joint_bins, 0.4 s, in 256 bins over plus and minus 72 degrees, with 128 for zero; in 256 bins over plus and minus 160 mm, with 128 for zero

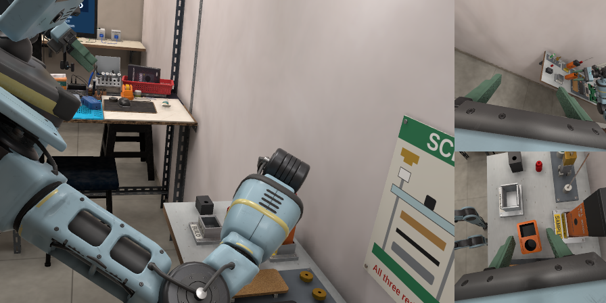R joints 82 41 -36 95 -98 94 -45, 560 -225 71, 6 48 -87, 99 -12 0, 62. L joints 34 73 50 137 104 -90 -137, 374 357 315, 66 -38 -65, -18 -92 35, 110. Torso joints 342. Base. Camera 37 -884 552, 52 78 -34, 85 -52 12

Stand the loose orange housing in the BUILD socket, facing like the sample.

127 127 127 128 127 126 128 145 128 128 128 128 128 128 128 255 128 128 128 128
